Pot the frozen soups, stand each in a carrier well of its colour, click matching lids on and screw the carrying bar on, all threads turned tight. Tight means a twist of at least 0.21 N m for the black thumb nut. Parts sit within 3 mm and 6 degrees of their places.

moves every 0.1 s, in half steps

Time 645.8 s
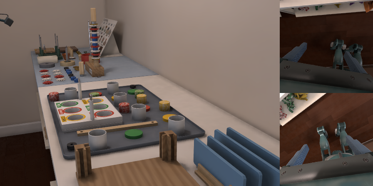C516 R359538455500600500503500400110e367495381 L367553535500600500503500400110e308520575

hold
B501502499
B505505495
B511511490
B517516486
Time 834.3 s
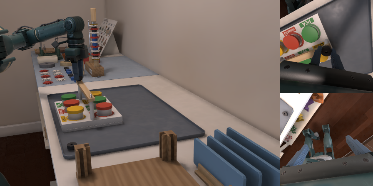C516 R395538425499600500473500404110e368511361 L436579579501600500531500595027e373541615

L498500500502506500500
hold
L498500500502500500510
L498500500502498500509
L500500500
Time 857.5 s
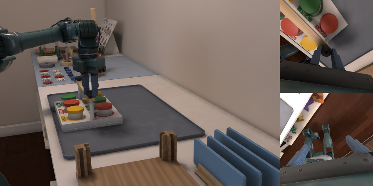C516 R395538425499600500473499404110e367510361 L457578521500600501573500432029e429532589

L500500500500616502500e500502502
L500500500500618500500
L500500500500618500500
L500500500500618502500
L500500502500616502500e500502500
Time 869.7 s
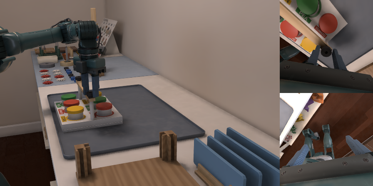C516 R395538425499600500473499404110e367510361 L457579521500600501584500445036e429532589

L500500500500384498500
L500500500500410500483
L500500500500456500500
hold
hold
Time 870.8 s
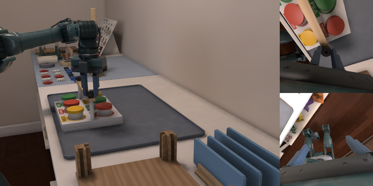C516 R395538425499600500473499404110e367510361 L457579521500600501591500459028e429532589

L500502500500616500500
L500502500500616502500
L500502502500616502500e500500498
L500502502500616502500
L500502502500618500500
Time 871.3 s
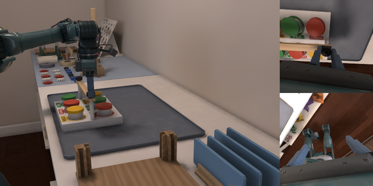C516 R395538425499600500473500404110e367510361 L457579521500600501505501400028e429532589

L500502502500618500500
L500502502500618502500e500500500
L500502502500616502500
L500502502500616500500
L499502504500616500500
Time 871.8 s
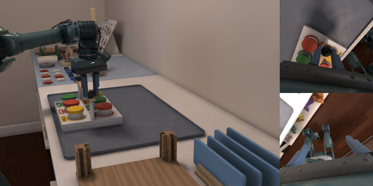C516 R395538425499600500473500404110e367510361 L457579521500600501413501451028e429533588

L499502504500616500500e498498502
L499502504500618502500
L502502502500616502500
L502502502500616500500
L502502502500616500500
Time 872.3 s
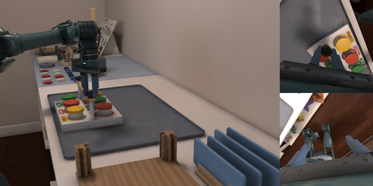C516 R395538425499600500473500404110e367510361 L457579521500600500417500556028e429535589

L502502502500616500500e500500500
L502502502500618500500
L502502502500618500500
L502502502500616500500
L502502500500618500500e500500500
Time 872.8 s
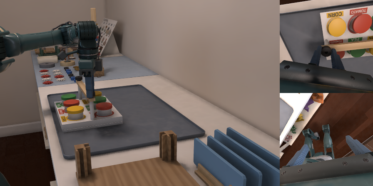C516 R395538425499600500473500404110e367510361 L457579521500600501512499599028e429536588

L502502500500616500500
L502502500500618500500
L502502500500590500500
L502502500500544500500
hold
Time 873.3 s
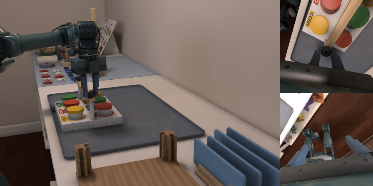C516 R395538425499600500473500404110e367510361 L457579521500600501583499556028e430536588

hold
L500502500500500500510
L500502500500500500508
hold
hold
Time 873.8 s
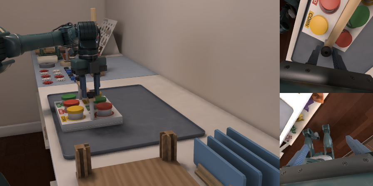C516 R395538425499600500473500404110e367510361 L457579521500600501583499555036e430536588

L500498500500490500500
L500498500500450500500e497490504
L502500500500406500500
L502500500500386500500
L500500500500384500500
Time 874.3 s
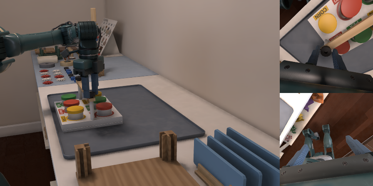C516 R395538425499600500473499404110e367510361 L457579521500600501539499592036e429535588

L500500500500384498500
L500500500500382498500e500496498
L500500500500382500500
L500500500500384500500
L500502500500384500500e498492502
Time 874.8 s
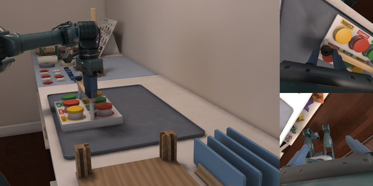C516 R395538425499600500473499404110e367510361 L457579521500600501435500576036e429535589

L500500500500382500500
L500498500500384500500
L500500500502382500500
L500502500502384500500
L500500500500384500500e500494498
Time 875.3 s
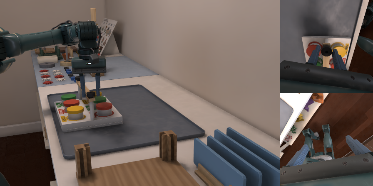C516 R395538425499600500473500404110e367510361 L457579521500600501403501476036e429534588

L500500500500382500500
L500500500500382500500
L500500500500382500500e497494504
L500500500500384498500
L500500500500384498500
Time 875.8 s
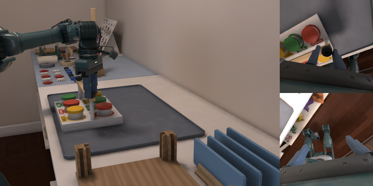C516 R395538425499600500473499404110e367510361 L457579521500600501478501402036e429533589

L500500500500384500500
L500500500500382500500e500496498
L500500500500382500500
L500498500500384500500
L500500500500384500500e498490502
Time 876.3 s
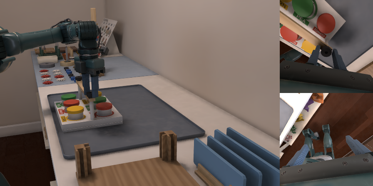C516 R395538425499600500473500404110e367510361 L457579521500600501577500436036e429532589

L500500500500382498500
L500500500500392498483
L500500500500432500500
L500500500500476500500
L500500500500496500500
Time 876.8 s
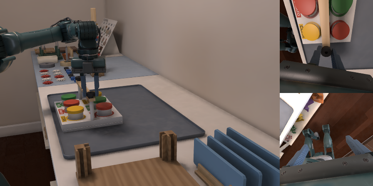C516 R395538425499600500473500404110e367510361 L457579521500600501600500506029e429531589

L500500500500508500500
L500500500500548500500
L500500500500590500500
L500500500500608500500e500502500
L500500500500610502500
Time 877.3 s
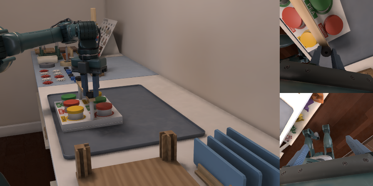C516 R395538425499600500473500404110e367510361 L457579521501600501588500452029e429532589

L500500500500612502500
L500500500500614502500e500502502
L498500502500612502500
L498500502500612500500
L498500502500610500500e500498498
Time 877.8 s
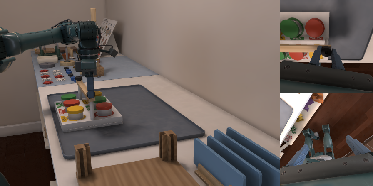C516 R395538425499600500473500404110e367510361 L457579521501600500501500400029e429533589

L498500502500612502500
L500500502500612502500
L499500504500614502500
L499500504500614500500
L499500504500612500500e498498502
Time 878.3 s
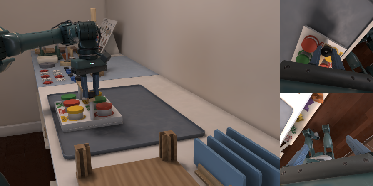C516 R395538425499600500473500404110e367510361 L457579521501600500413501451029e429534589

L499500504502610500500
L502500502502614500500
L502500500500614502500
L500500500500614502500
L500500500500614500500e500498500
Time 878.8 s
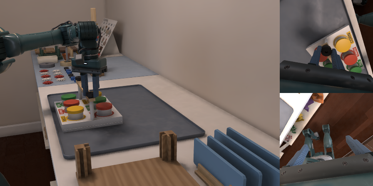C516 R395538425499600500473500404110e367510361 L457579521500600501413500550030e429535589

L500500500500616500500
L500500500500616502500
L500500500500616502500
L498500500500614502500e500498500
L498500502500614500500
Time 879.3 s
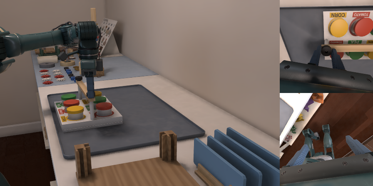C516 R395538425499600500473500404110e367510361 L457579521500600500501500600029e429535589

L500500502500614500500
L500500502500606500500
L500500502500568500500
hold
hold
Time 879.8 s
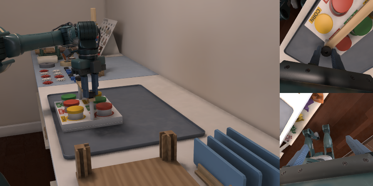C516 R395538425499600500473500404110e367510361 L457579521500600501567499574029e429536588

L502500500
L502500500500506500500
L502500500500524500500
L500500500500540500500
L500500502500532500500e497494504
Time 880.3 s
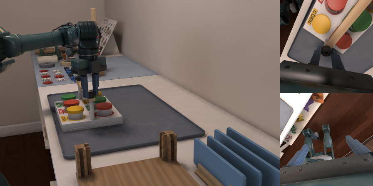C516 R395538425499600500473500404110e367510361 L457579521500600501578499563028e430536588

hold
hold
hold
L500500500500500500510
hold
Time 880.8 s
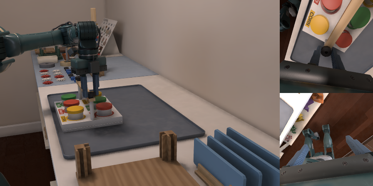C516 R395538425499600500473500404110e367510361 L457579521500600501581499558034e429536589

hold
hold
L500492500
L500478500
L500456498500500500540
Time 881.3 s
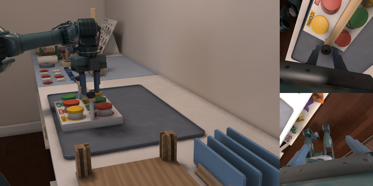C516 R395538425499600500473500404110e367510361 L457576521500600501581499558037e429535588

L501434494500500500540
L502422480500500500540
L500426461500500500532
L502440441
L503456425e537464430
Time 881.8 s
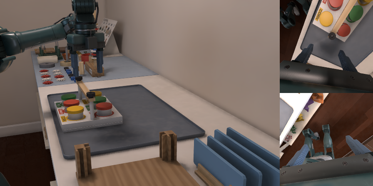C516 R395538425499600500473499404110e367510361 L458557511500600501581499558079e435528579

L503472419
L503482417500500500500
L503488429e518470441
L502492451e506466462
L501496476
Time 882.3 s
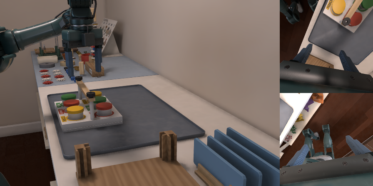C516 R395538425499600500473499404110e368510361 L459553493500600501581499558080e442519563

L500500490
L500500498
hold
hold
hold
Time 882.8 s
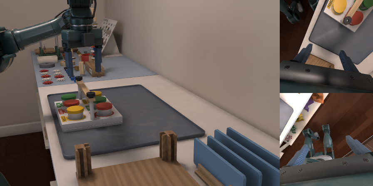C516 R395538425499600500473500404110e367510361 L459553493500600501581499558080e442519561

hold
hold
hold
hold
hold
